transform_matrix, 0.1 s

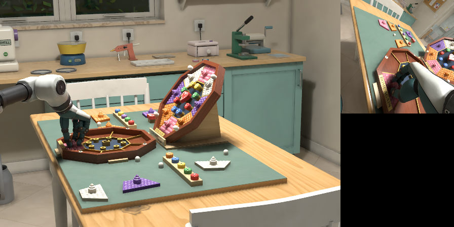R 317 -293 827, 0 0 -100, 100 4 0, 14, tips 16 30 124, 24 60 126, 6 59 125, -10 43 56, -22 42 51. Base. Camera -989 -1455 1331, 83 51 -24, 52 -85 -2
matrix: -0.035 0.999 -0.004 0.317 0.999 0.035 0.000 -0.293 0.000 -0.004 -1.000 0.827; gripper: 0.014; thumb: 0.016 0.030 0.124; index: 0.024 0.060 0.126; middle: 0.006 0.059 0.125; ring: -0.010 0.043 0.056; little: -0.022 0.042 0.051
base: 0.000 0.000 0.000

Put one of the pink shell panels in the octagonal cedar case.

matrix: -0.035 0.999 -0.005 0.317 0.999 0.035 -0.001 -0.293 -0.001 -0.005 -1.000 0.829; gripper: 0.020; thumb: 0.016 0.026 0.124; index: 0.024 0.064 0.126; middle: 0.007 0.063 0.125; ring: -0.010 0.042 0.056
